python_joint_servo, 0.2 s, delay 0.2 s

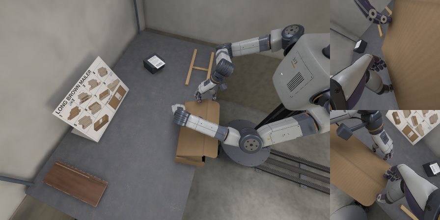R joints 58 19 -56 108 45 -106 75, 500 -12 162, -27 16 -95, 95 -9 -29, 59, tips 17 11 125, 21 84 125, 3 86 125, -13 84 121, -27 86 109. L joints 59 9 -42 49 74 -80 -79, 662 42 64, 13 -3 -99, 15 99 -1, 59, tips 15 -10 125, 21 -84 125, 4 -83 125, -13 -84 122, -27 -86 109. Torso joints 698. Base. Camera 757 527 982, -1 -50 -86, -100 4 0
right.servo_j([1.011, 0.326, -0.980, 1.883, 0.790, -1.857, 1.307])
right.gripper.move(0.059)
right.move_thumb(0.017, 0.011, 0.125)
right.move_index(0.021, 0.084, 0.125)
right.move_middle(0.003, 0.086, 0.125)
right.move_ring(-0.013, 0.084, 0.121)
right.move_little(-0.027, 0.086, 0.109)
left.servo_j([1.034, 0.157, -0.732, 0.857, 1.300, -1.397, -1.377])
left.gripper.move(0.059)
left.move_thumb(0.015, -0.010, 0.125)
left.move_index(0.021, -0.084, 0.125)
left.move_middle(0.004, -0.083, 0.125)
left.move_ring(-0.013, -0.084, 0.122)
left.move_little(-0.027, -0.086, 0.109)
torso.move(0.698)
base.move(0.000, 0.000, 0.000)

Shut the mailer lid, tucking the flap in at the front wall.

right.servo_j([1.061, 0.312, -1.064, 1.885, 0.784, -1.876, 1.514])
right.gripper.move(0.058)
right.move_thumb(0.015, 0.010, 0.124)
right.move_middle(0.004, 0.081, 0.125)
left.servo_j([1.039, 0.150, -0.735, 0.847, 1.304, -1.406, -1.392])
left.move_thumb(0.016, -0.010, 0.124)
left.move_index(0.021, -0.083, 0.125)
